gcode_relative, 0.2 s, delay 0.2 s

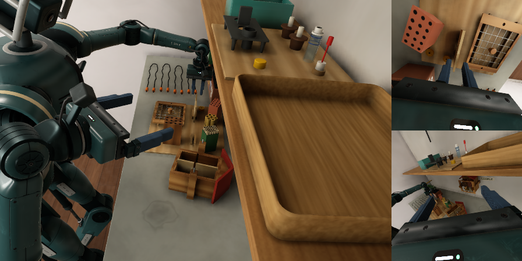R 341 -332 505, 78 62 -13, 61 -79 -7, 110. L 556 416 134, 1 0 -100, -99 12 -1, 26. Base. Camera 352 -792 822, 14 79 -60, 99 -10 11

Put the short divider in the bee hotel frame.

T2 G91 G1 X0.3 Y-0.1 Z-18.6 A-0.3 B0.4 C0.0 S26.0
